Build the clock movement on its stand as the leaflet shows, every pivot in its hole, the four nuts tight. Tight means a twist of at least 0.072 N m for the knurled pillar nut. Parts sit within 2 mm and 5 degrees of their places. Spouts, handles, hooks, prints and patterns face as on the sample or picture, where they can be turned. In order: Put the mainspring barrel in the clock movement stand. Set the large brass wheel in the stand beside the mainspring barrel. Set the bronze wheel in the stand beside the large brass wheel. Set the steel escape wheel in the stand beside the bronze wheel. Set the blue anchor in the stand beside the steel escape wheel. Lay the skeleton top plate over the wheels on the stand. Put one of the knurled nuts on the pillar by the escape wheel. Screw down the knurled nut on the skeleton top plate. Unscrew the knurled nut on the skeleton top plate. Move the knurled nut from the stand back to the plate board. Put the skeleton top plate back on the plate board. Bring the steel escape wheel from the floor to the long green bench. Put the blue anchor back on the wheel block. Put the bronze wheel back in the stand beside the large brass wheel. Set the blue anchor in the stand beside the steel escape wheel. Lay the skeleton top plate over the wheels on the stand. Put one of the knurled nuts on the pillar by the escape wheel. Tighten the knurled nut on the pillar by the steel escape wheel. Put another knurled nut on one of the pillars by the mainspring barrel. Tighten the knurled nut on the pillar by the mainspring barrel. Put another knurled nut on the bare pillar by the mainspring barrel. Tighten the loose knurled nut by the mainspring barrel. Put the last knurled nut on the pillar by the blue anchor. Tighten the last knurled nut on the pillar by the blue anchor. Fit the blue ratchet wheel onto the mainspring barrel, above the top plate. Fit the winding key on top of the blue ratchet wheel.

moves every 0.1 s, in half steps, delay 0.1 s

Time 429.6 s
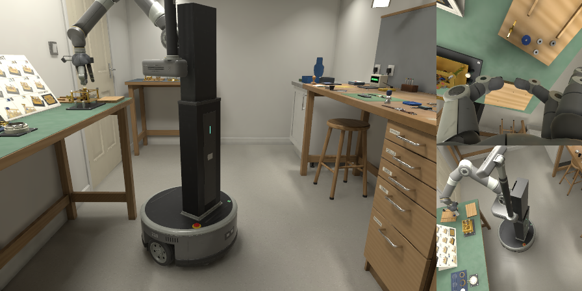C517 R301534676500600502458498591018t500478658i530625657m500520660r470624657e378406682

R441532557503450503500
R461532538501466504500
R483528517500482503500
R496520501
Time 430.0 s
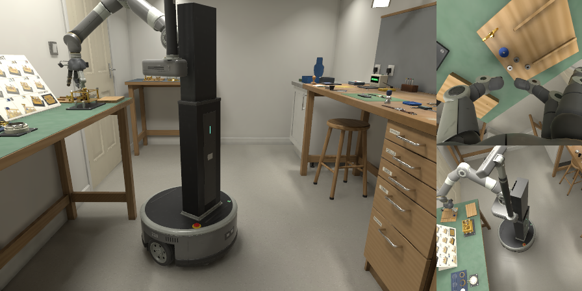C517 R290541687498600502430497571019t500478658i530625657m500520660r470625657e373416688

R499510499501500501500
hold
hold
R501514499
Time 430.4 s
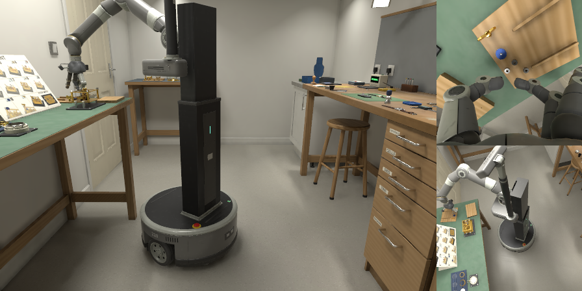C517 R290543687498600502429497571019t500478658i530625657m500520660r470625657e372417688

R501530496
R501540496
R501540499
R500532500
